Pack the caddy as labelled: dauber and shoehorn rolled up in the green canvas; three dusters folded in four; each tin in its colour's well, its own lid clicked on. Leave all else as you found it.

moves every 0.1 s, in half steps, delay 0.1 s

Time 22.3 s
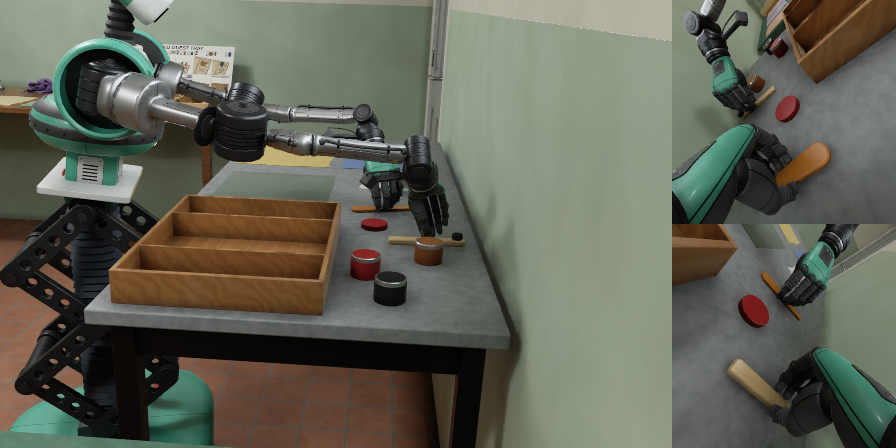C519 R552621586528596503501497600015t515529624i521560625m504557626r488553622l473554609e461562557 L530621643515599500481503598022t514473624i521435625m504436625r488441622l472439609e443572694

Rt500498500i500501500m500499500r500499500l500500501
Rt500497500i500502500m500501500r500501500l500501501
Rt500497500i500503500m500503500r500503500l500502500
Rt501497500i500503500m500504500r500504500l500503500
Rt501495500i500506500m500508500r500508500l500507500
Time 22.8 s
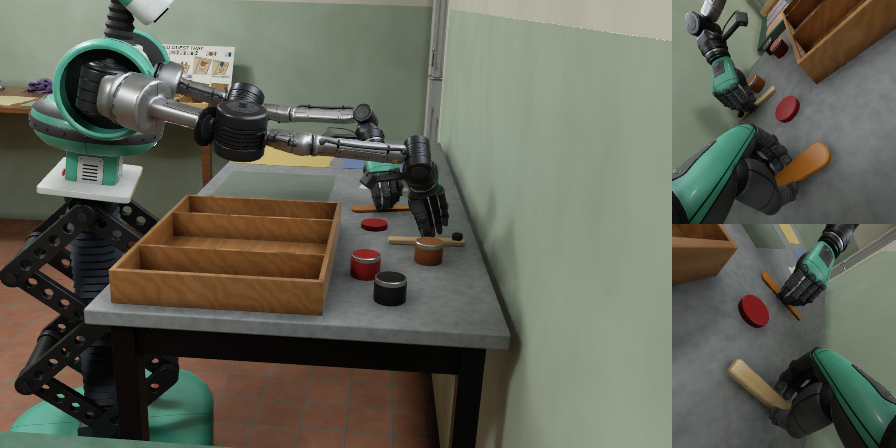C519 R552621587528596503501497600020t514525625i521562625m504558626r488554622l473555610e461562557 L530621643515599499481503598022t514473624i521435625m504436625r488441622l472439609e443572694

Rt500493500i500509500m501513499r500512500l500511500
Rt500496500i500508500m500512499r500516500l500516500
Rt500500499l500512500
Rt500502500l500508499
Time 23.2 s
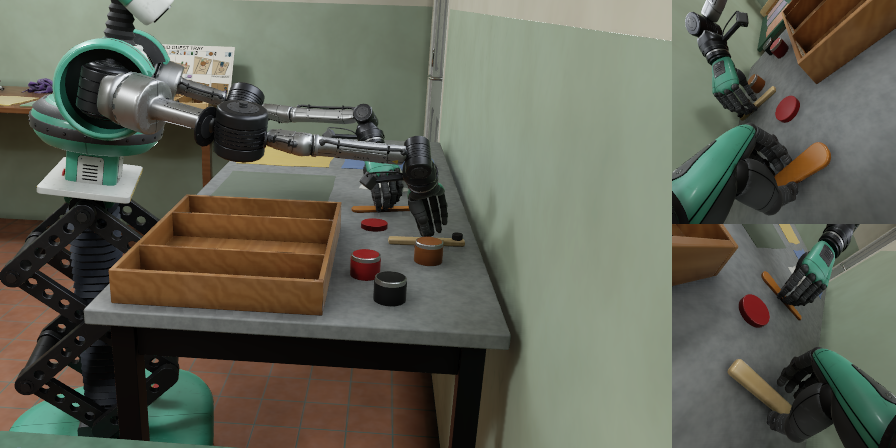C519 R552621587528596503501497600037t515520624i521571625m504572625r488571622l472572610e461562557 L530621643515599499481503598022t514473624i521435625m504436625r488441622l472439609e443572694

hold
hold
hold
R500500500
R500504500m500499500
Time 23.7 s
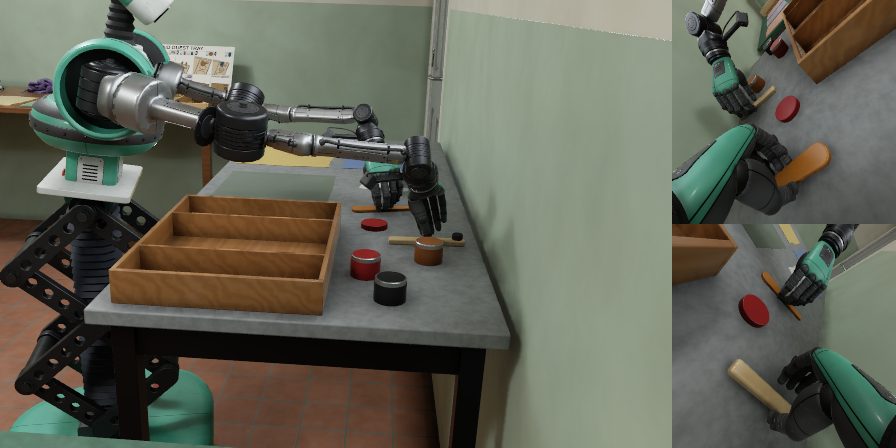C519 R552621587528596503501497600036t515521625i521572625m504573625r488573622l472575609e461562557 L530621643515599499481503598022t514473624i521435625m504436625r488441622l472439609e443572694

R499506498 Lt503484496
R499506498
R499506498500498497500
R497506500
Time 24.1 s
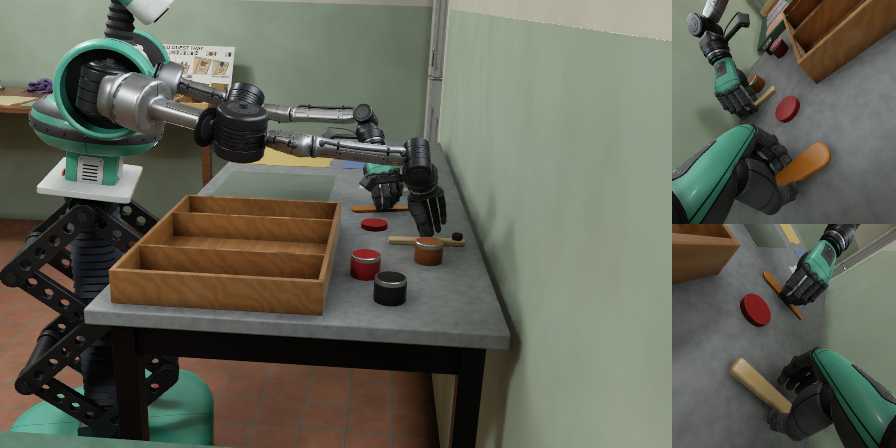C519 R552622586528596503501497600036t515521625i521572625m504572625r488573622l472575609e461563557 L530621643515599499481503598022t515473624i521435625m504436625r488441622l472439609e443572694

R496506498
R496506498
R500500500 L500500500
Rt502500500
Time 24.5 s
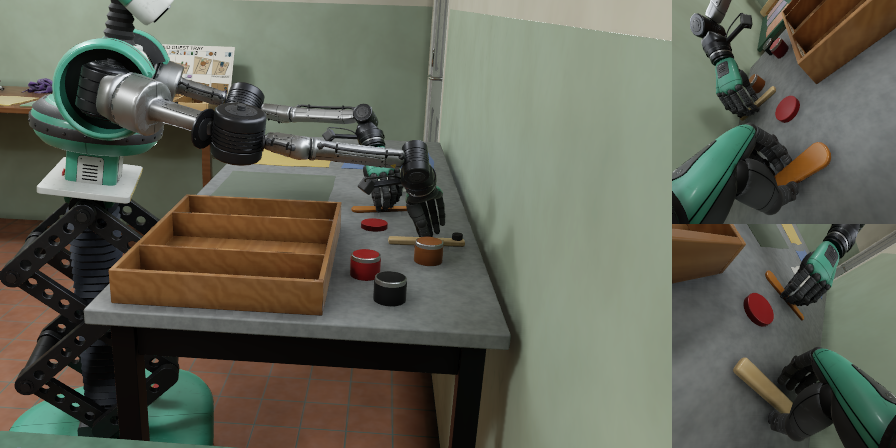C519 R552623586529596503500497600036t513522624i521572625m504572625r488573622l472575609e460563556 L530621643515599499481503598022t515473624i521435625m504436625r488441622l472439609e443572694

hold
hold
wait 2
Rt501503500i500498500m500497500r500496500l500497500
Rt501505500i500496500m500495500r500494500l500494500
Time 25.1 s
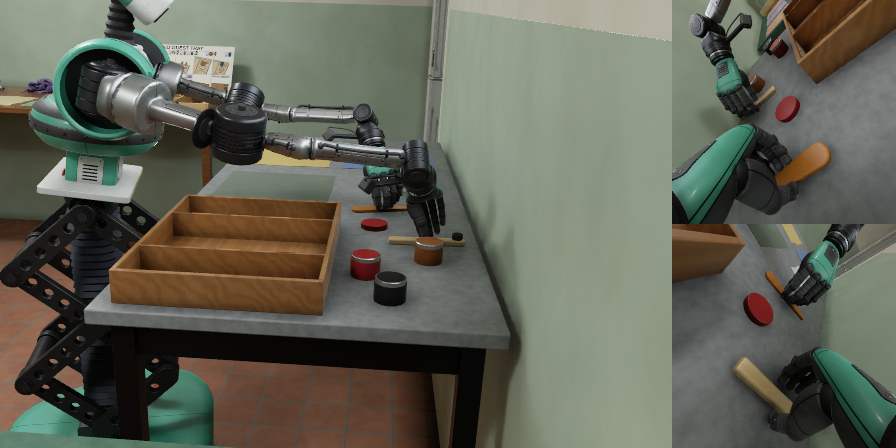C519 R552623586529596503500497600036t514522624i521572625m504572625r488572622l472575609e460563556 L530621643515599500481503598022t515473624i521435626m504436625r488441622l472439609e443572694

Ri500496500
Rt500505500i500496500m500495500r500494500l500495500
Rt500505500i500496500m500495500r500494500l500495500
Rt500505500i500496500m500495500r500494500l500495500
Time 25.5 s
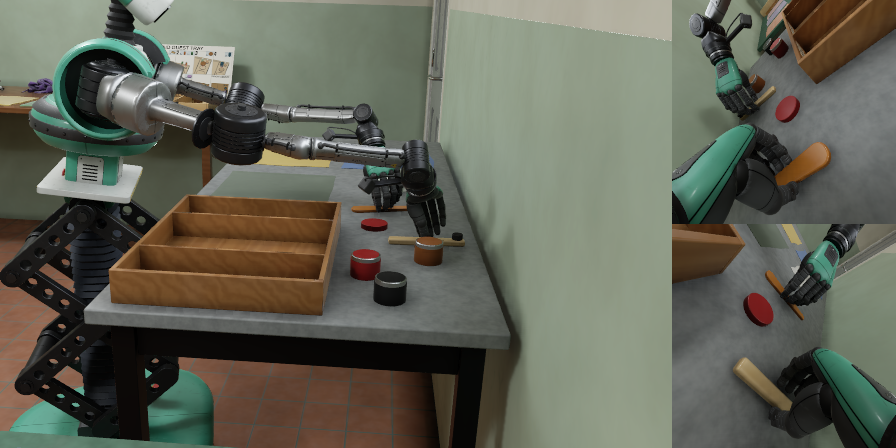C519 R552623586529596503500497600025t515527625i521567625m504566625r488565622l472568609e460563556 L530621643515599500481503598022t515473624i521435626m504436625r488441622l472439609e443572694

Rt500505500i500496500m500495500r500494500l500495500
Rt500500499i500495500m501500500r500494500l500495500
Ri500495500r500494500l500495500
R502500499t501505499i500499500m500497499r500499499
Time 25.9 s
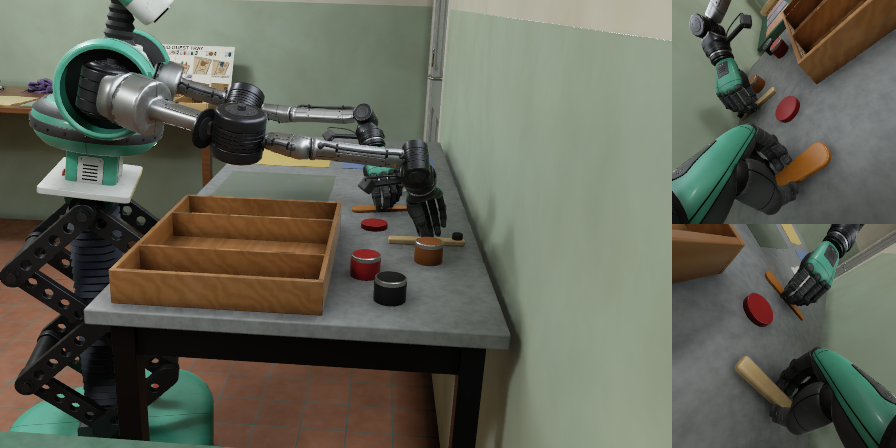C519 R552623586529596503500496600021t515528624i521563626m504564626r487557622l472561609e460563556 L530621643515599500481503598022t515473624i521435626m504436625r488441622l472439609e443572694

Rt501515497i500496499m500495499 Lt501485496i500512496
Rt502523494i500493497m500494498r500502500 Lt501488497i500510497m500504498
Rt501517495r500499500 Lt500494499i500507498m500502499
hold
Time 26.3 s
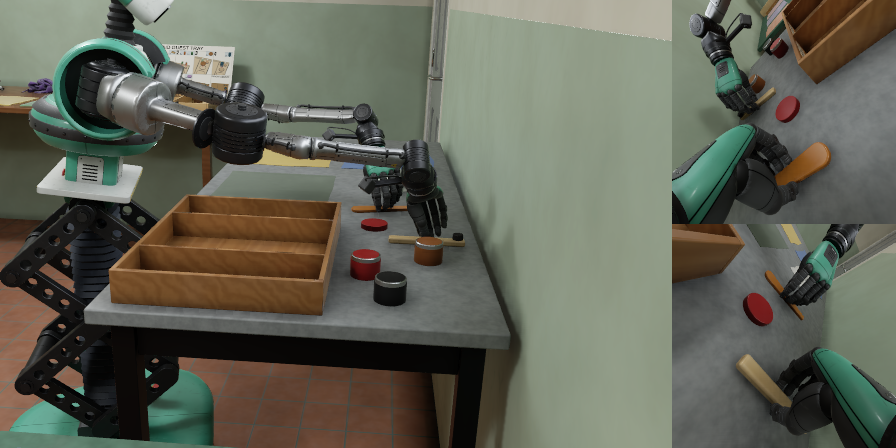C519 R552623586529596503500496600017t515531624i521564625m504563626r487557622l472559609e460563556 L530621643515599500481503598022t514473624i521435625m504437624r488441622l472439609e443572694

Ri499491497m500493497r500498499
Lm500500501
Rt501516495 Lt501491498
Lt501489498i499508498m500501500r500501500l500501500
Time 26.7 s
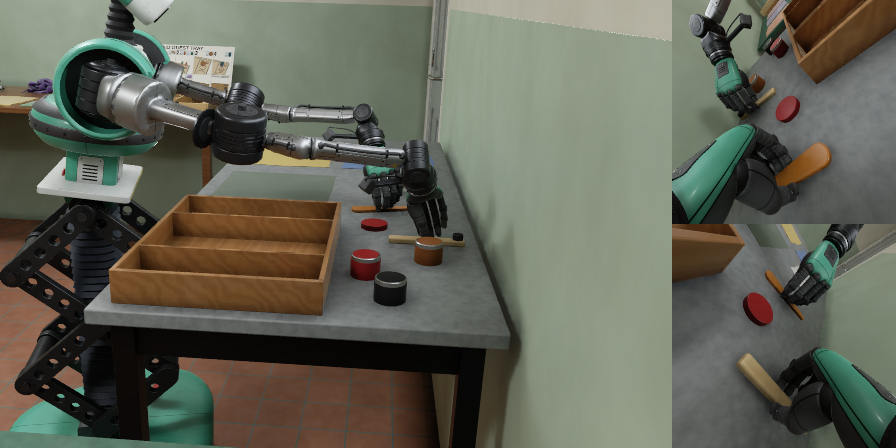C519 R552623586529596503500497600017t515531624i521563625m504563625r487556621l472559609e460563556 L530621643515599500481503598023t514474624i521435625m504437624r488441622l472439609e443572694

Rt500517495i500491497
Ri500490497
Rt500518494
L500500500
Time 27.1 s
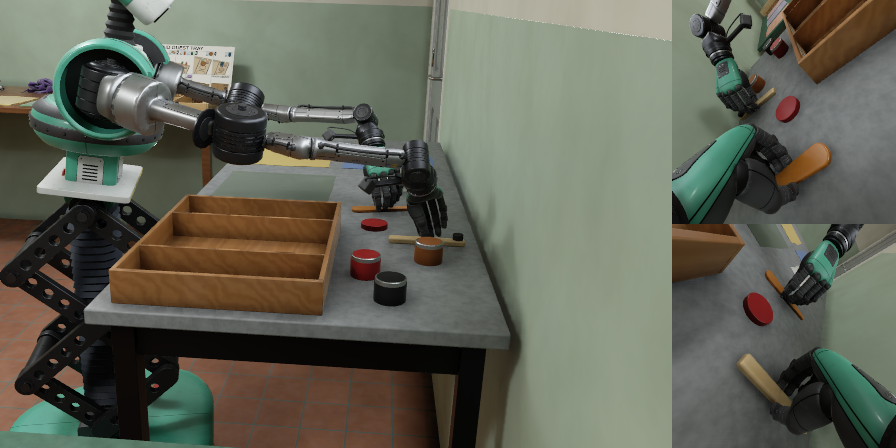C519 R552623586529596503500497600017t515531624i521563625m504563625r487556621l472559609e460563556 L530621643515599500481503598022t514474625i521435625m504437624r488442622l472439609e443572694

R500496500t501519494m501493497 L500496500
R498490501 L500490500
R498482501i500489497m501492497r500499500 L500482500
R499478498t501520493m500492497 L498478501t501490498i500507499m500504499r500501500l500501500
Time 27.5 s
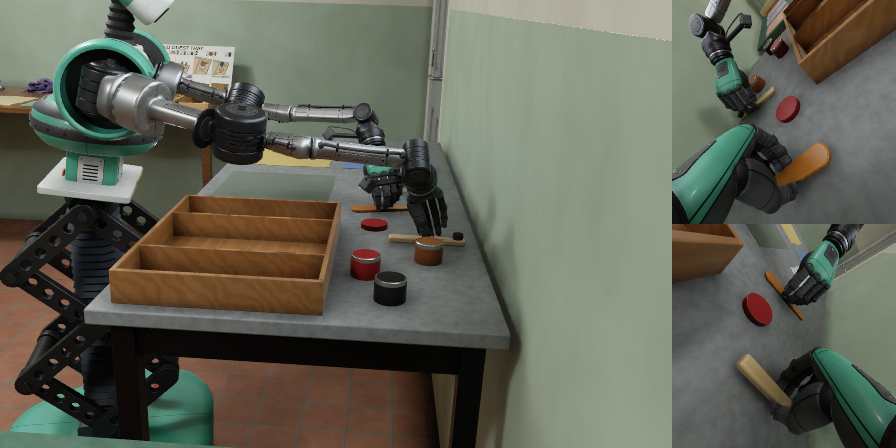C519 R552621586529596503500497600017t515531624i521563625m504563626r487556621l472559609e460563555 L531620643515599500481503598018t514470624i520438625m504437625r488442622l472439609e443571694

R497476500 L497476500t502490498
R494476502i499489496 L494476499t502490497i500509498r500502500l500502500
R491476501 L491478501t502489497i500512497m500502500r500502500l500502500
R490478500 L490480503t502489497i500513496m500502500l500502500
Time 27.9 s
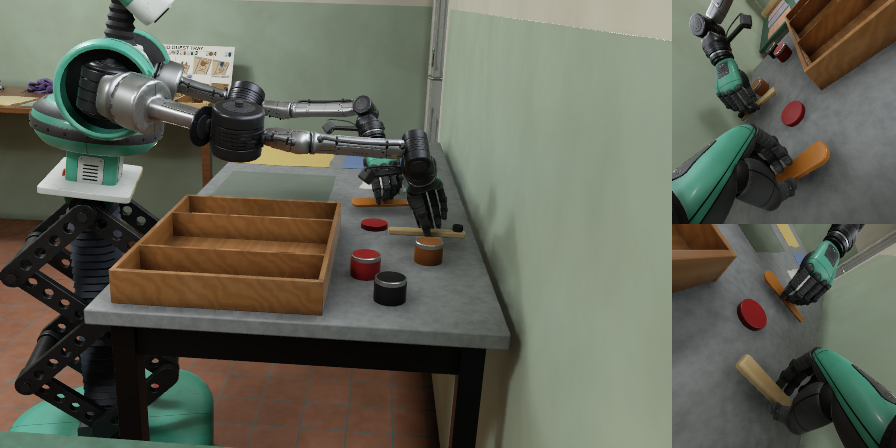C519 R551617586529596503501497600017t515531624i521563625m504563626r487555621l472559609e459561552 L530615643515599500481503598014t515467624i521436626m504440624r488443622l472441609e443571697

R488480501 L488480501t502488497i499514496m500503500
R487480502 L488480501t502487496i499515495r500501500l500501500
R488484501 L488484501t502486496i498516495m500502500r500502500l500501500
R490488500 L491488501i499517494m500502499l500502500
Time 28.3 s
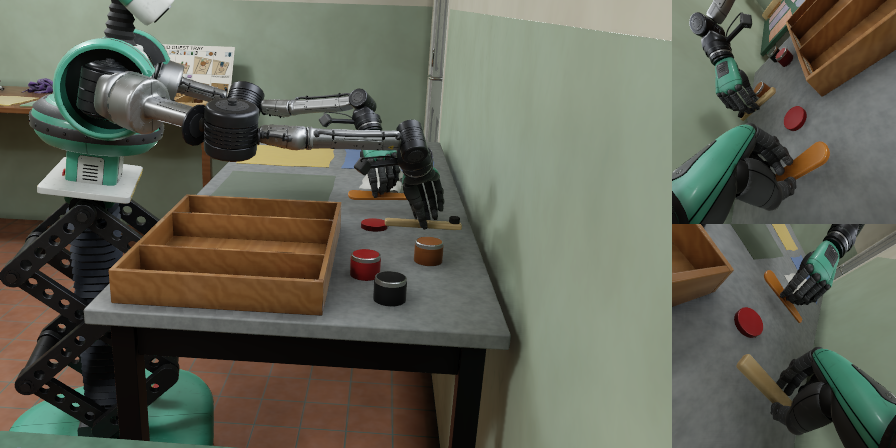C519 R549612587529596503500497600017t515531624i521563625m504563626r487555621l472559609e457560547 L528611643515599500481503598012t514466624i522436627m504443624r488445622l472443609e442572700

L496494501
hold
hold
hold
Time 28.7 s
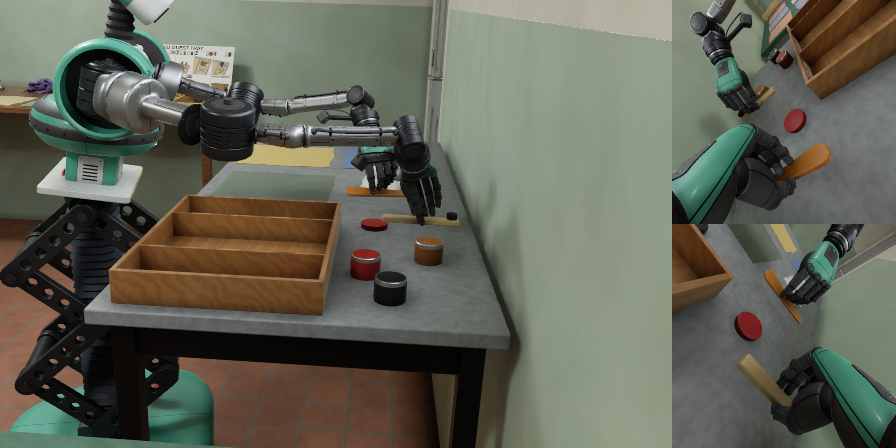C519 R548611586529596503501497600017t515531624i521563625m504563626r487555621l472559609e457560546 L527610644515599500481503598011t514466624i522436627m504445623r488446622l472444609e442572701

L490498503500496500500t504487496
L477500506499490498500
L466502511497482500500
L458504517496476501500
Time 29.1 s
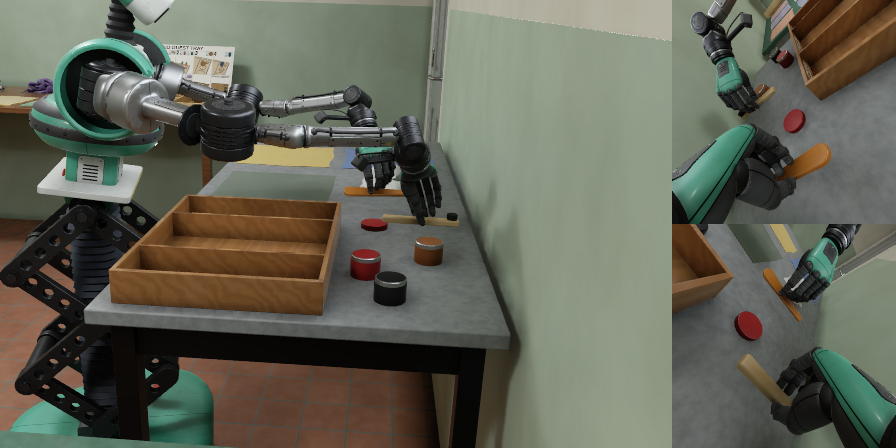C519 R548612586529596503500497600017t515531624i521563625m504563626r487555621l472559609e457560546 L524610644516599500476504597011t514466624i522437627m504445623r488446622l472445609e439577707

L453504521497476500500
Rm501491496r500501500 L453504521497476500500
L456504521497476500500e463520555
L457504523496478501500
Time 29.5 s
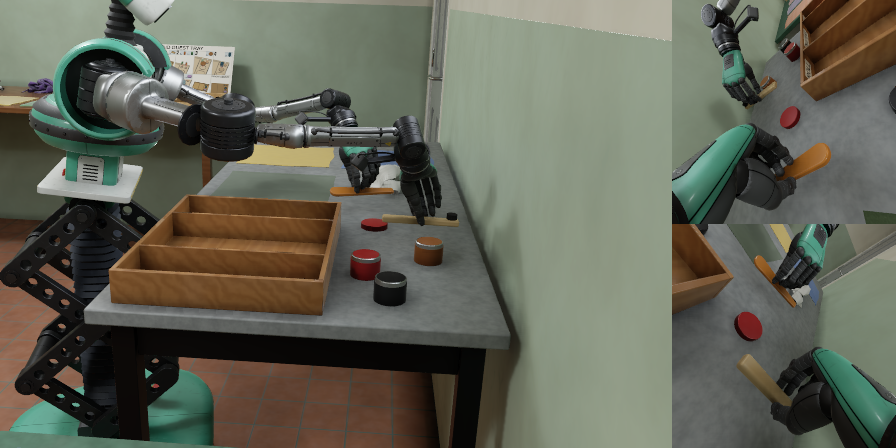C519 R548611587529596503500497600017t515531624i521563625m504563625r487555621l472559609e457560546 L515611649516599500458507591011t514466624i522437627m504445623r488446622l472445609e431583720

L456504524496478501500t505487496i498518493
L459502524497478500500
L463502524497476500500
L467502523497474500500i498517494
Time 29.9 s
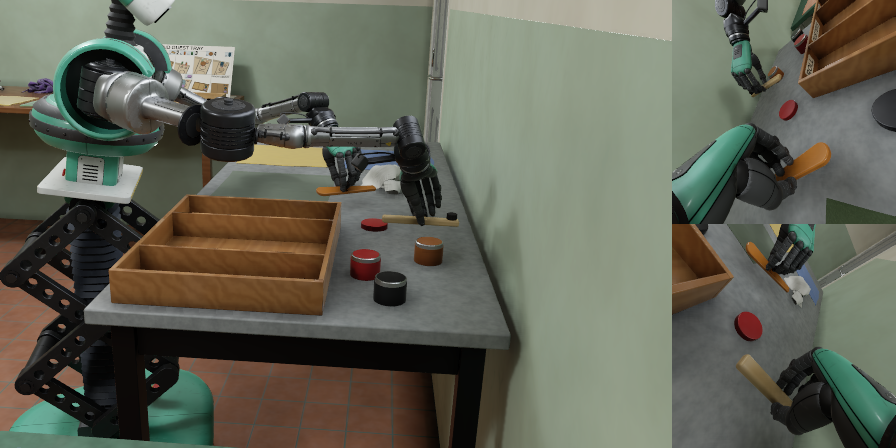C519 R548611587529596503500497600017t515531624i521563625m505563625r487556621l472559609e457560546 L506612654517599500444510582011t515467624i522437626m504445623r488446622l472445609e422587729

L468504525498474497500
L468504528498474497500
L466502531498474497500
L465502534498474497500
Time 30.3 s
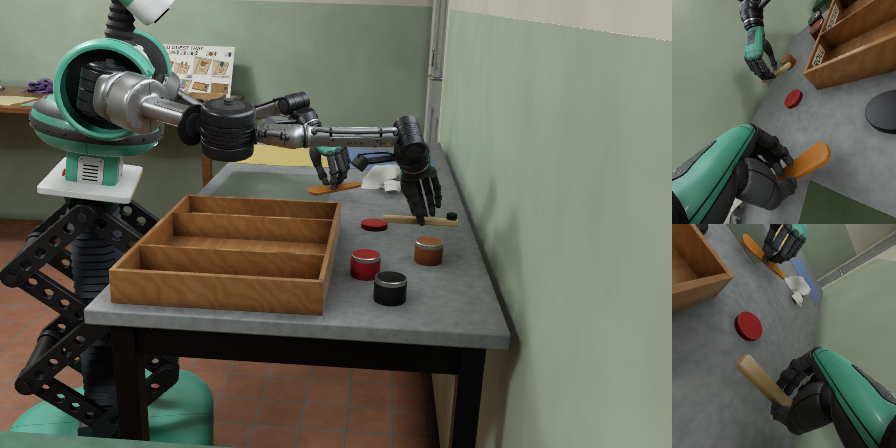C519 R548611587529596503500497600017t515531624i521563625m505563625r487556621l472559609e457560546 L498613660520598502427514567011t515467624i522437627m504445623r488446622l472445609e414589735

L465502534499474498500
L468502535499476498500
L468502535498476497500
L467504536498474497500
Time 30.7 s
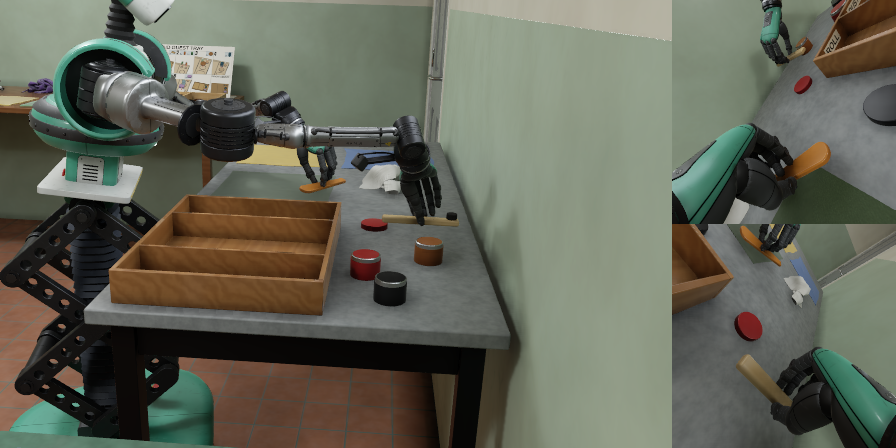C519 R548611587529596503500497600017t515531624i521563625m505563625r487556621l472559609e457560546 L492613667521598503417516554011t515467624i522437627m504445623r488446622l472445609e405590741

L467504536498474497500
L469502536498474497500
L471502535496474498500
L473504534497474500500
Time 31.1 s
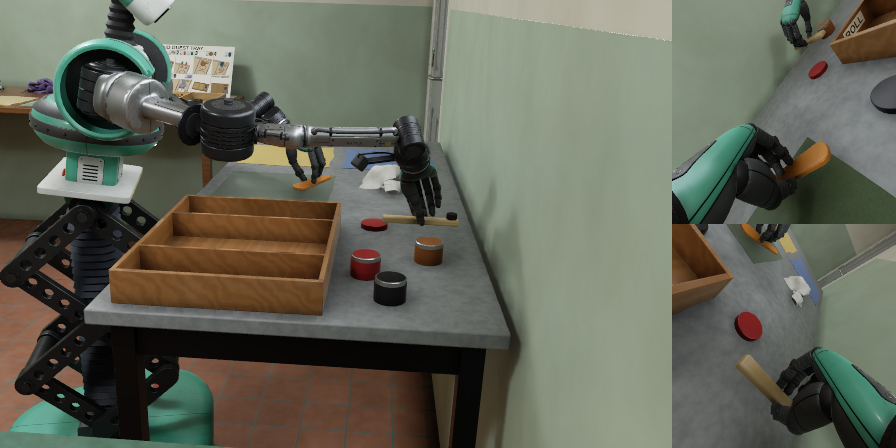C519 R548611587529596503500497600017t515531624i521563625m505563625r487556621l472559609e457560546 L486614675523597505409520537011t515467624i522437627m504445623r488446622l472445609e396591745

L474504533499474498500
L476504529498474497500
L480504527498474497500
L483504524498474497500
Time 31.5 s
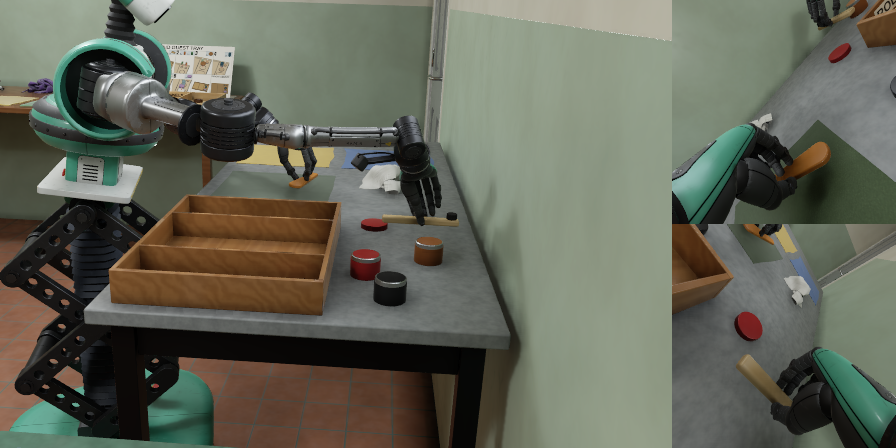C519 R548611587529596503500497600017t515531624i521563625m505563625r487556621l472559609e457560546 L480615682524597507404522518011t515467624i522437627m504445623r488446622l472445609e390591747

L485504523498476497500e487500502
L485508520499478498500e490500503
L488512518500482500500
L492514516500488500500
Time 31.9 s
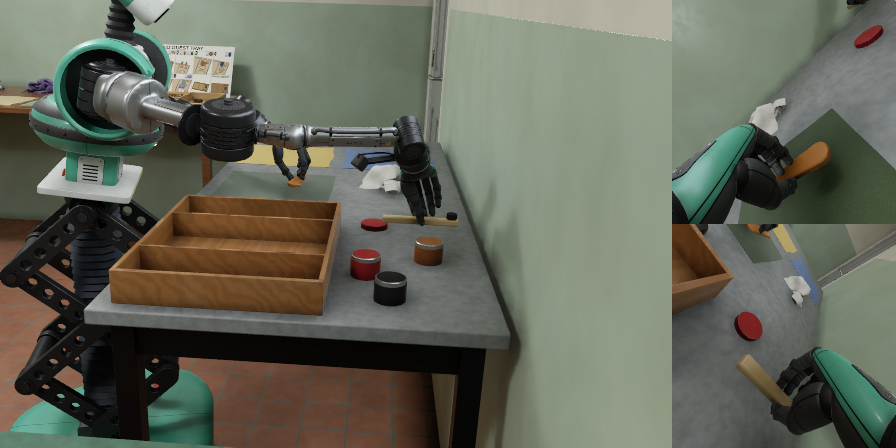C519 R548611587529596503500497600017t515531624i521563625m505563625r487556621l472559609e457560546 L477616687524596510403524500011t515467624i522437627m504445623r488446622l472445609e387591748

L494508509500494500500
hold
hold
hold
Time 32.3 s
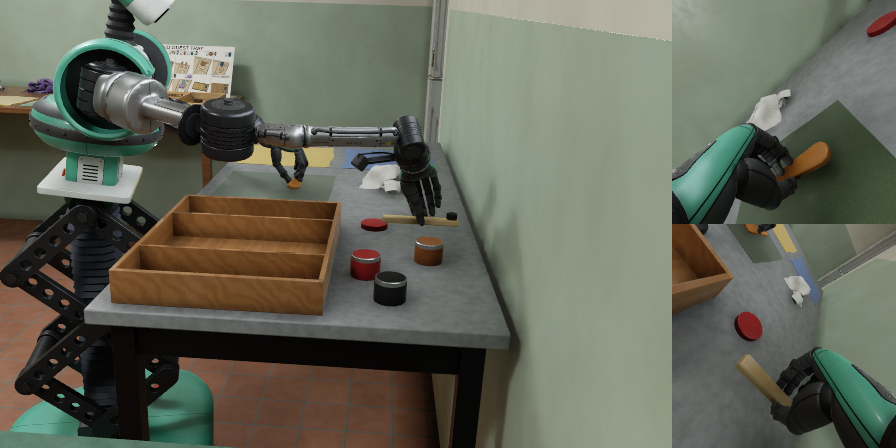C519 R548611587529596503500497600017t515531624i521563625m505563625r487556621l472559609e457560546 L476618688524597511403524496011t515467624i522437627m504445623r488446622l472445609e386591748

L500502500
L500504500
L500506500
L500508500
L500508500
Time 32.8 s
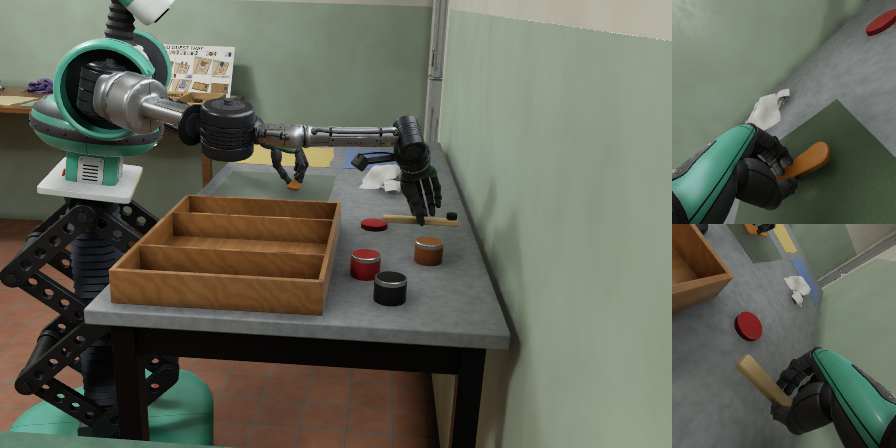C519 R548611587529596503500497600017t515531624i521563625m505563625r487556621l472559609e457560546 L476619688524597511403524496011t515467624i522437627m504445623r488446622l472445609e386592748

L500508500
L497508500
L497508500503500500500
Rt502519494m500490496r500499500 L500498500500500500500i498518493
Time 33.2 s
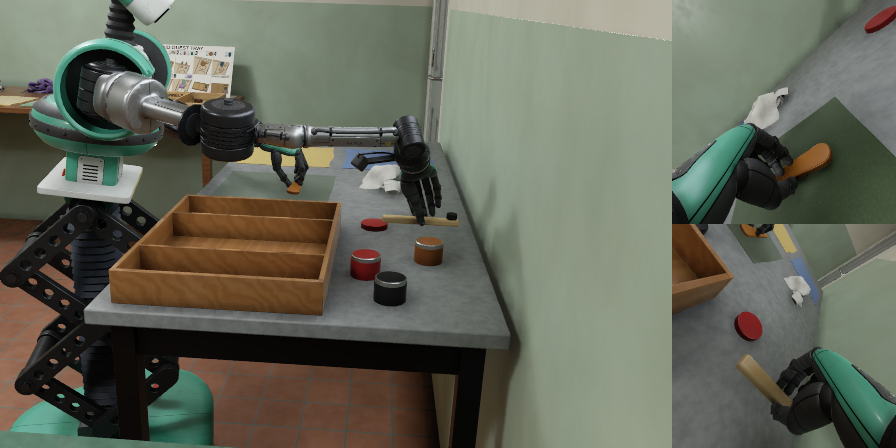C519 R548611586529596503500497600017t515531624i521563625m505563625r487556621l472559609e457560546 L476620688524596512403525497011t516467624i522437627m504445623r488446622l472445609e386592748

hold
hold
Lt504487496i499517494
hold
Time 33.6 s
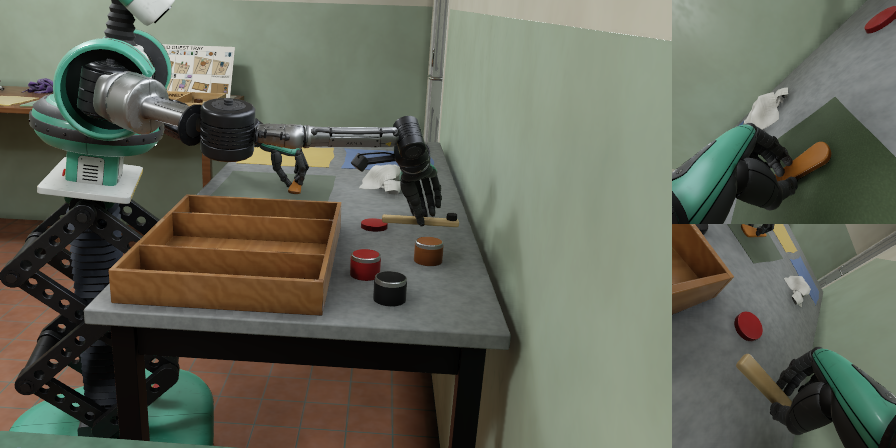C519 R548612587529596503500497600017t515531624i521563625m504562625r487555621l472559609e457560546 L476620688524597511403524496011t516467624i521437626m504445623r488446622l472445609e386592748

hold
L500502500503500500500t502490498i500513496
Lt501497499i500505499
Lt500501500i500499500r500499500l500499500
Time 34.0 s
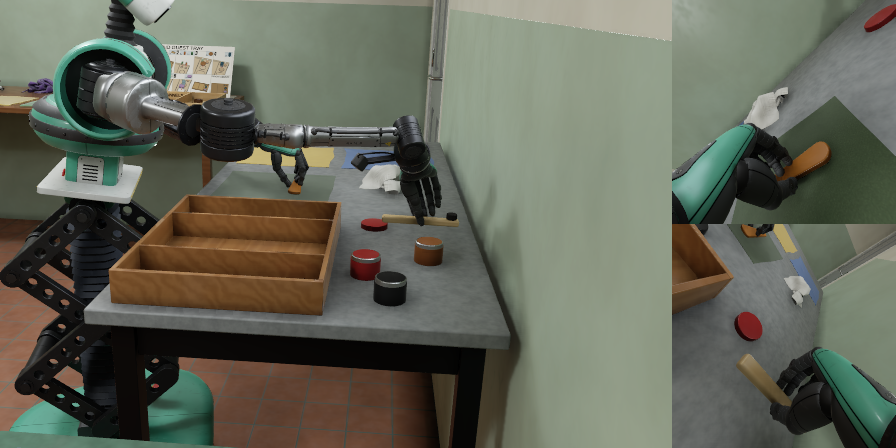C519 R548611587529596503500497600017t515531624i521563625m504562625r487555621l472559609e457560546 L476620688524596512403524497012t516468624i521436627m504445623r488446622l472445609e386592747

Li499498500m500498500r500498500l500498500
Lt500502500i500498500m500497500r500497500l500497500
Lt500502500i500497500m500497500r500497500l500497500
Lt500506500i500494500m500493501r500493500l500493500
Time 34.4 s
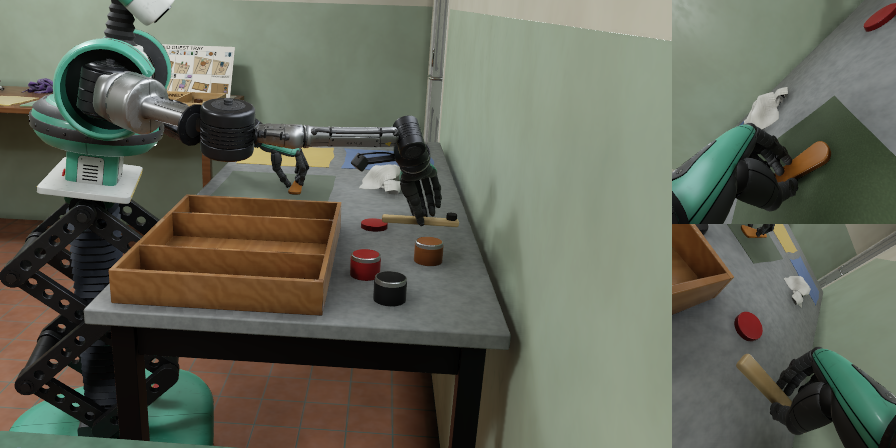C519 R548611587529596503500497600017t515531624i521563625m504562625r487555621l472559609e457560546 L476621688524596512403524497016t516469624i521435626m504442623r488443622l472442609e386592747

Lt500512500i500489499m500487502r500483500l500485500
Lt499516500i500489499m500485502
Lt499516500i500494499m500489501r500488500l500489500
Lt499514500i500499500l500493500
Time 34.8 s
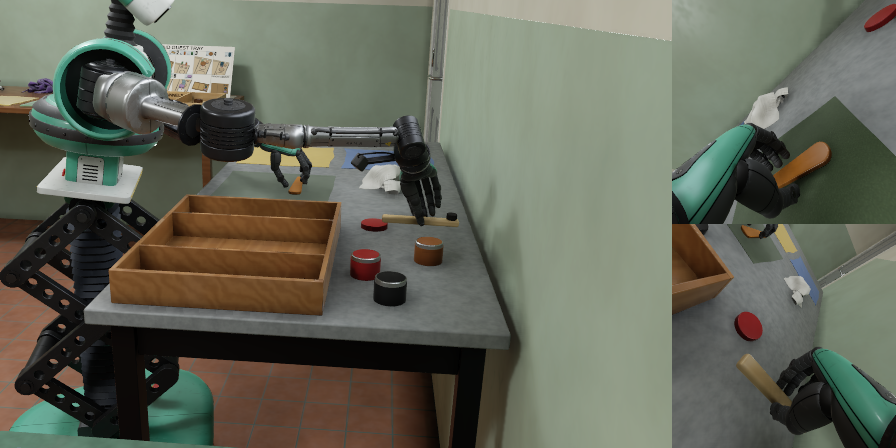C519 R548611586529596503500497600017t515531624i521563625m504562625r487555621l472559609e457560546 L477620688524596512403524497041t515481624i521423625m504426625r488426622l472426609e386592747

Lt500511500m500498500
R497486502 L498492501t500509500r500499500
R491470504 L498476501i500501500
R487462509500508500500 L500464503498500501500t500501501
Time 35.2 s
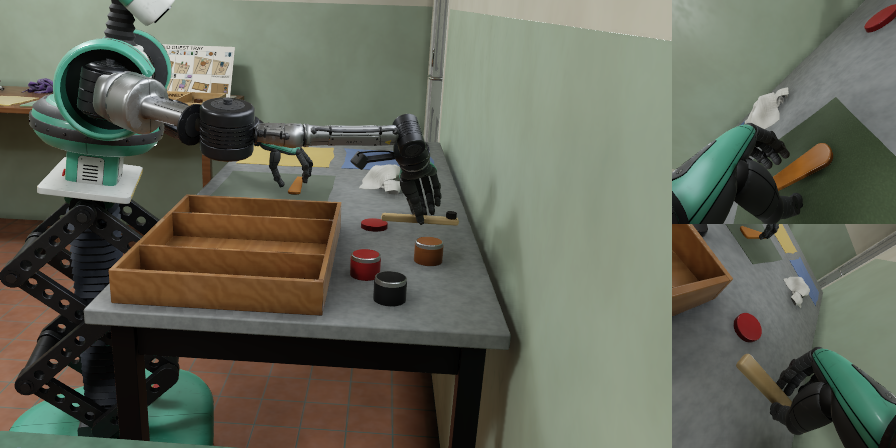C519 R548609587529596503500497600017t515531624i521563625m504562625r487555621l472559609e456559545 L477618689524596512403524497050t515490623i521424626m504425625r488424622l472423609e387592748

R485464513500518500500 L501464504497500502500t500494501
R483470522500526500500 L505468514495502503500t500492501
R483476532500530500500 L510474525496502505500
R482480540500532500500t500520494r500501500 L514478534496502505500t500497500
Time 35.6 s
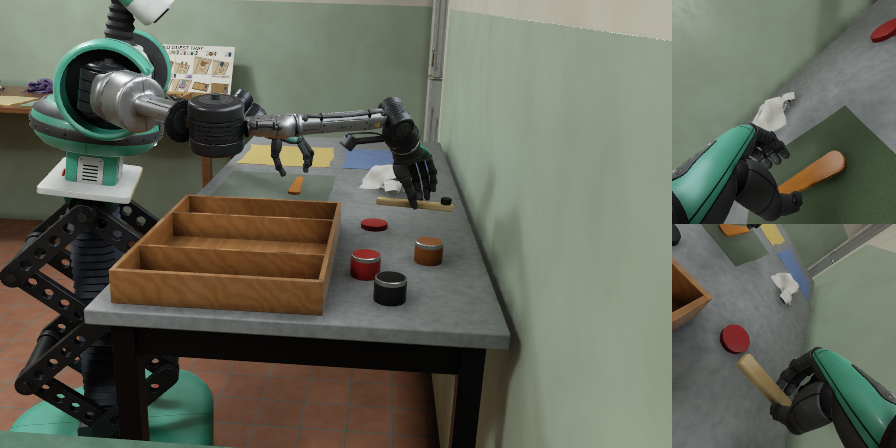C519 R544602592529596497521497598017t515531624i521563625m504562625r487555621l472559609e452556538 L478611692520598509402521497043t515483625i521425626m504425625r488424622l472423609e388589750

R482482547502532499500 L519480541496502505500
R481486550502532499500 L520482545495502506500
R481486553503532500500e502476499 L519482548495504506500
R481490553501534502500 L519484551496504505500
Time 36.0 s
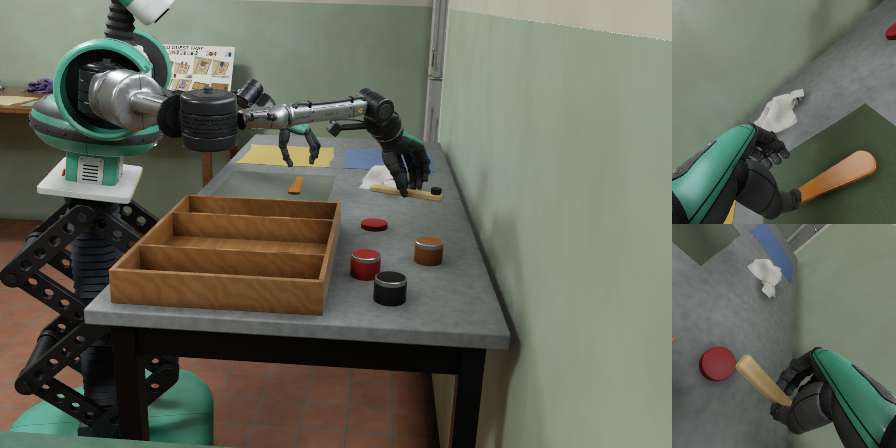C519 R541599601528596491540497591017t515531625i521563625m504562625r487556621l472559609e451552536 L481608700516599505401517498042t515482624i521425626m504425625r488424622l472423609e386583753

R481492553500534500500 L519486551496502505500
R481496550500532500500 L516488547496502505500
R485498545501532502500 L514490544495502503500
R486498542501532502500 L514492544496502505500
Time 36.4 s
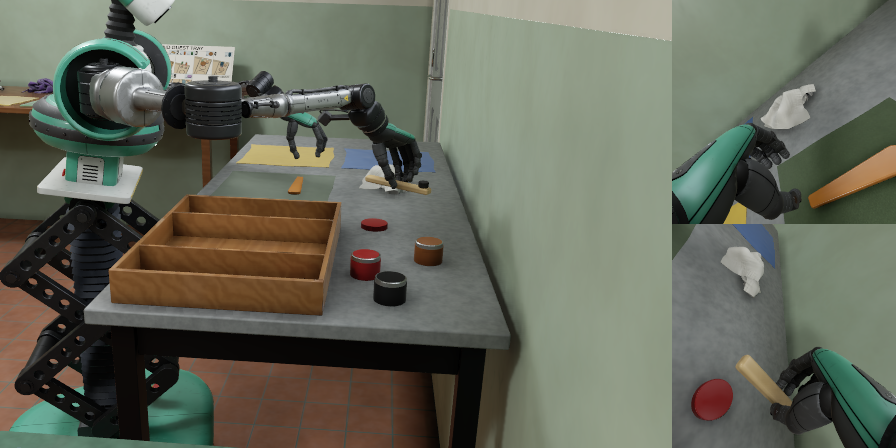C519 R537598613524596484564497577017t515531625i521563625m504562625r487556621l472559609e453549539 L485605712512599502401512500042t515482624i521425626m504425625r488424622l472423609e384578756

R486498542502534499500 L515492546496502505500
R486500542502534499500 L515492546496502505500
R487500544500532500500 L515492548495502503500
R487500544500532500500 L513492550495504503500
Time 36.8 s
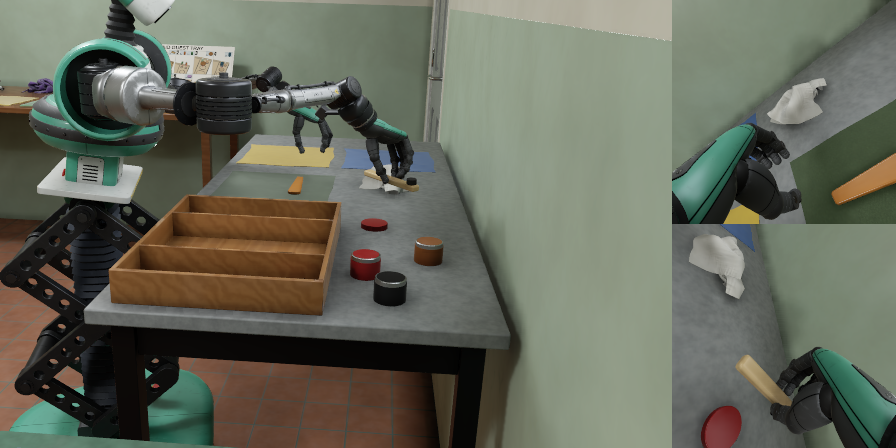C519 R534598622520596479580496560017t515531625i521563625m504562625r487556621l472559609e457549545 L488604722509600498400509501042t515482624i521425626m504425625r488424622l472423609e384575757

R485500545500532500500e522490545 L514494551496504505500
R485500545500532500500 L514494554496502505500e502488503
R488500545500534500500 L514494554496502505500e504488502
R486500546500534500500 L515494556496502505500
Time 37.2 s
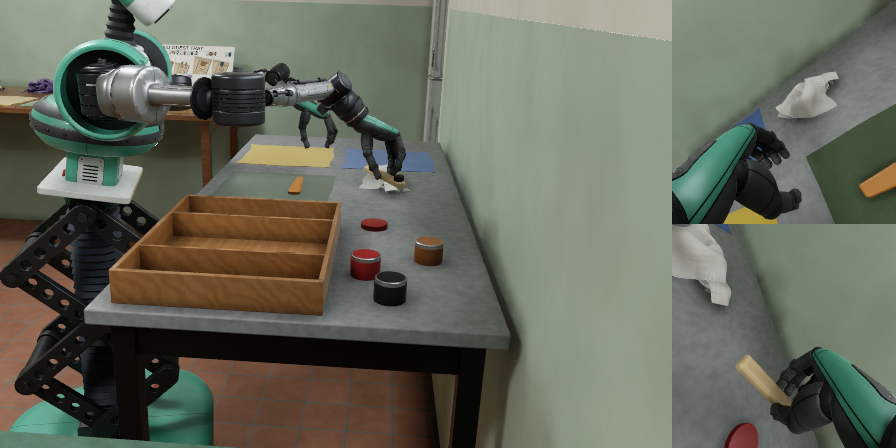C519 R531598630515596475591496541017t515531625i521563625m504562625r487556621l472559609e462547556 L491603732505600495400505503042t515482624i521425626m504425625r488424622l472423609e384573758

R486504549500532500500 L515496556495502503500
R486502549500532500500 L516496560495502503500
R486502549500532500500 L514498561498502504500
R488502542500528500500 L513498552498502504500
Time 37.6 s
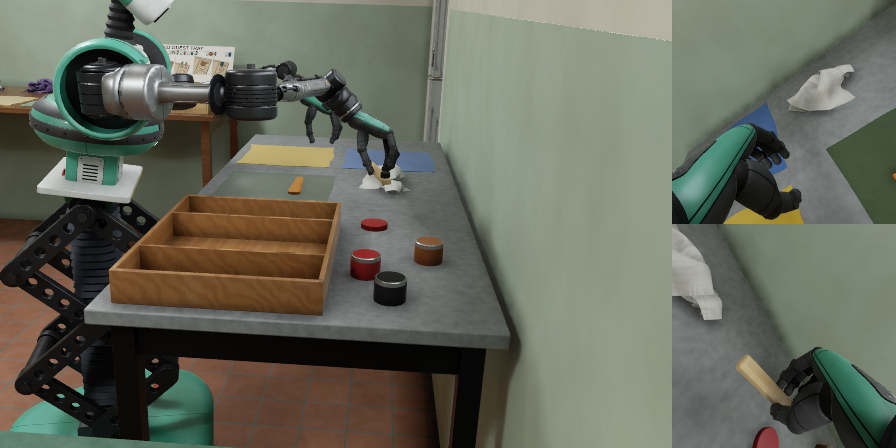C519 R528599640509596472598496518017t515531625i521563625m504562625r487556621l472559609e465547571 L494602744501600492400502505042t515482624i521425626m504425625r488424622l472423609e387573757

R491502533500520500500 L509498540498502504500
R495500518500512500500 L503498522
L502498506
L500500500
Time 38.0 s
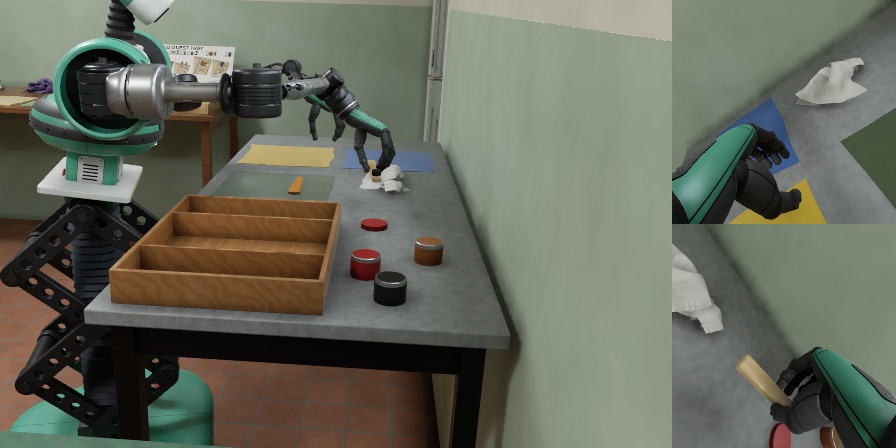C519 R527599645505596471600497508017t515531625i521563625m504562625r487556621l472559609e466548578 L495602750499600491400500506042t515482624i521425626m504425625r488424622l472423609e390573757

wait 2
R498500501 L500498500
hold
B499502499
L500500497
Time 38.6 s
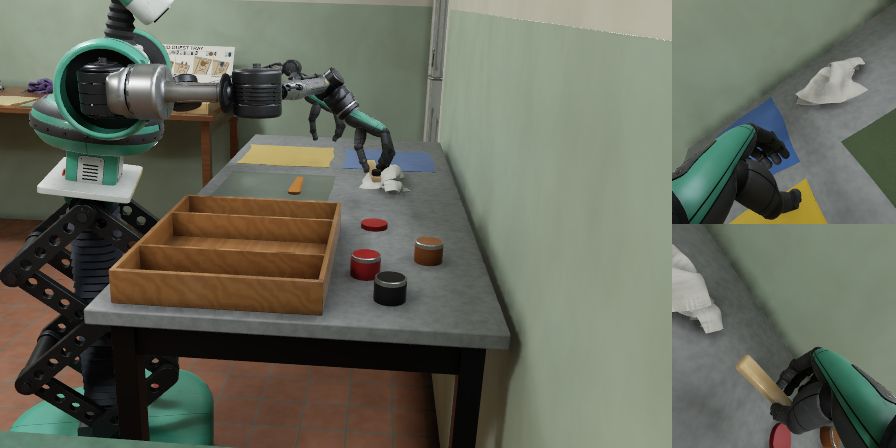C519 R527599645505596471600497508017t515531625i521563625m504562625r487556621l472559609e466548578 L495602750499600491400500506042t515482624i521425626m504425625r488424622l472423609e390573757

L500500497 B498503499
L502500496 B498504499
L504498495 B498505498
L502498496499498498500 B497505497
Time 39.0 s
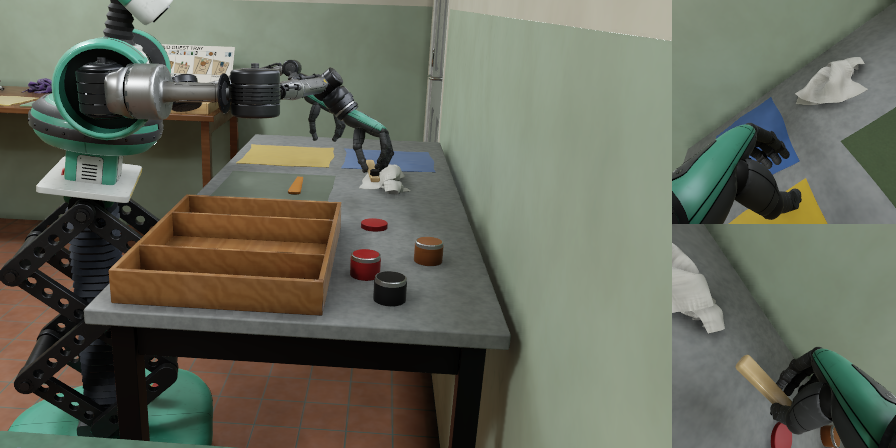C519 R525599646505596471600497507017t515531625i521563625m504562625r487556621l472559609e464548579 L495602750499600491400500506042t515482624i521425626m504425625r488424622l472423609e390574758

L504500495 B497505497
L503498493500498500500 B497506497
L504498495 B496507497
L505500494 B495508496
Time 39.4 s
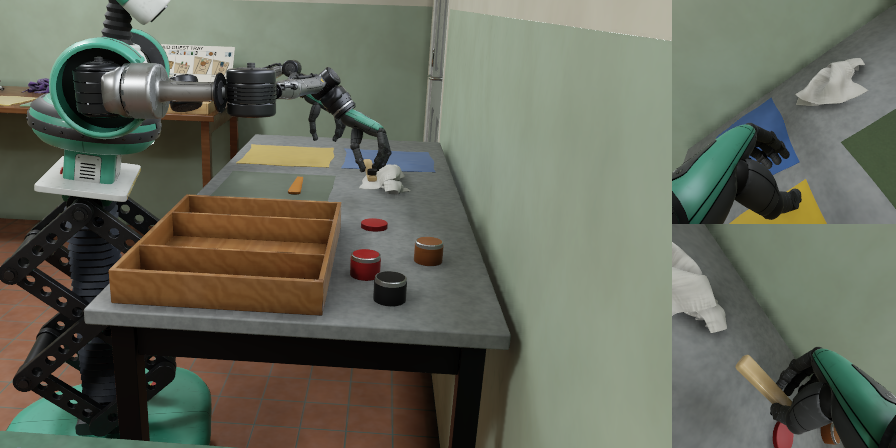C519 R524599646505596471600497507017t515531625i521563625m504562625r487556621l472559609e462548580 L496602750500600491400500506042t515482624i521425626m504425625r488424622l472423609e390574760

L504500492500498500500 B496508496
L504498492 B496508496
L506500491500498500500 B495509496
L506500491 B494510496
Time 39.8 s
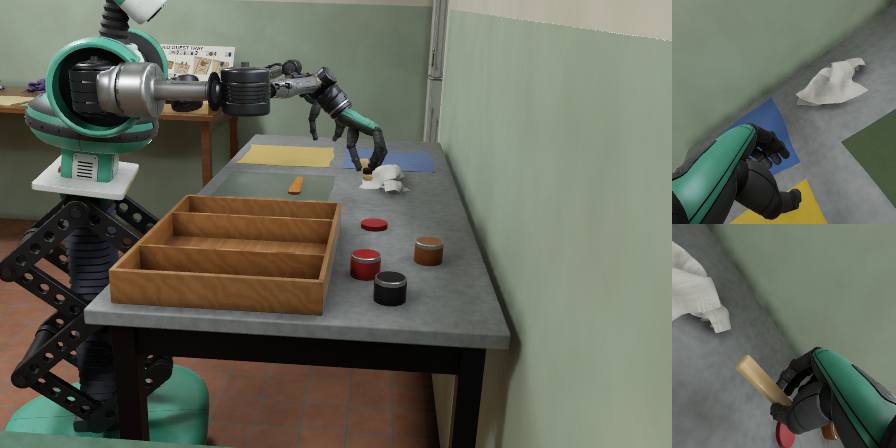C519 R522599648505596471600497505017t515531625i521563625m504562625r487556621l472559609e459548583 L496602750499600491400500506042t515482624i521425626m504425625r488424622l472423609e390575762

L506498491500498500500 B494510495
L506500491 B494511495
L506500488500498500500 B494512495
L507500490500498500500 B494512495
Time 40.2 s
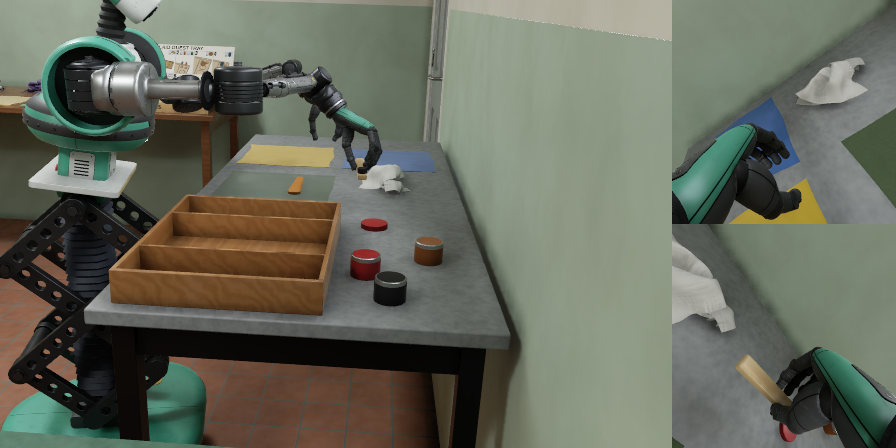C519 R518599650504596471600497504017t515531625i521563625m504562625r487556621l472559609e455548585 L495602750499600491400500506042t515482624i521425626m504425625r488424622l472423609e390575765

L507498490500498500500 B494512494
L509498489500498500500 B493512494
L510500486500498500500 B493513494
L508500487500496500500 B492514494
